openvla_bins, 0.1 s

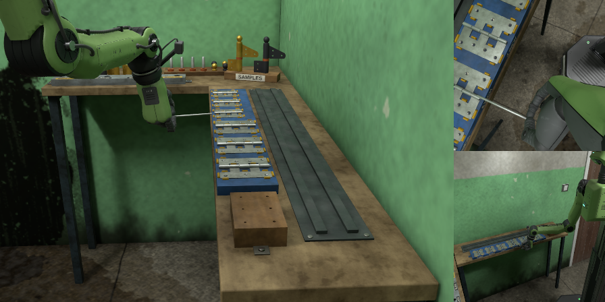R -132 -80 1158, 19 25 95, 4 96 -27, 0, tips 18 39 106, 20 52 108, 7 45 62, -10 42 56. Base. Camera 406, 0 -93 -37

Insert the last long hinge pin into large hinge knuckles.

128 128 128 128 128 128 1 128 128 128 128 128 128 128 128 128 128 128 128 140 128 130
